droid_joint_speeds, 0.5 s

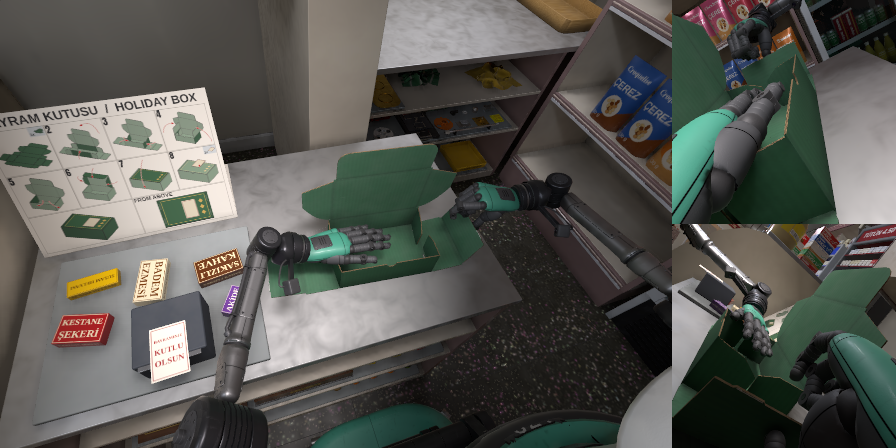R joints 31 45 -28 66 130 -77 -97, 495 -228 71, 12 64 -76, 14 75 65, 31, tips 16 15 107, 16 78 107, 6 44 74, -10 40 66, -21 39 60. L joints 38 21 -38 65 100 -71 -75, 479 26 5, -16 -45 -88, -11 89 -43, 29, tips 55 -105 73, 27 -144 97, 4 -153 102, -18 -145 98, -40 -123 85. Torso joints 283. Base. Camera 148 205 696, 54 -21 -81, -29 -95 5

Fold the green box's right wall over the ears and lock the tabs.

[-0.04, 0.14, -0.05, 0.26, -0.21, 0.20, 0.11, 0.72, -0.003, 0.000, 0.000, 0.003, -0.019, 0.000, 0.000, 0.000, 0.000, 0.000, 0.000, 0.000, 0.000, 0.000, 0.000, 0.00, 0.00, 0.00, 0.00, 0.00, 0.00, 0.00, 0.68, 0.004, 0.002, 0.000, 0.000, 0.000, 0.000, 0.000, 0.000, 0.000, 0.000, 0.000, 0.000, 0.000, 0.000, 0.000, 0.000, 0.000, 0.000, 0.000]
